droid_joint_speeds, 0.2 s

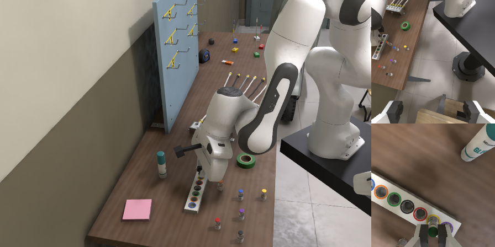R joints 23 21 -23 140 34 3 -195, 590 -422 46, 31 -9 -95, -28 -96 0, 12. L joints 30 -10 -1 137 48 56 53, 438 46 251, -20 -59 -78, -82 54 -19, 80. Camera 1034 272 782, -41 -72 -56, -85 52 -5

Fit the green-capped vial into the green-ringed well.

[0.21, -0.10, -0.24, 0.04, -0.14, 0.10, 0.13, 1.00, 0.00, 0.00, 0.00, 0.00, 0.00, 0.00, 0.00, 0.00]
